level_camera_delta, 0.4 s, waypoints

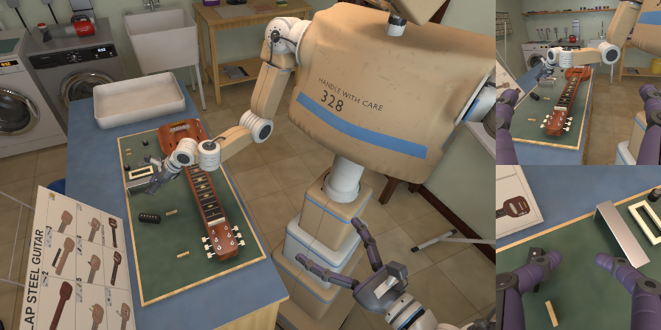R -349 773 656, -67 74 5, 7 0 100, 35, tips 0 -26 146, 0 25 146. L 164 517 292, -54 7 84, 84 0 54, 126, tips 0 75 146, 0 -74 147. Base. Camera 888, 0 71 70, 100 1 0

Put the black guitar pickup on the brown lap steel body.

R497521427500507500501t500500500 L501500499500500500500 B500500500
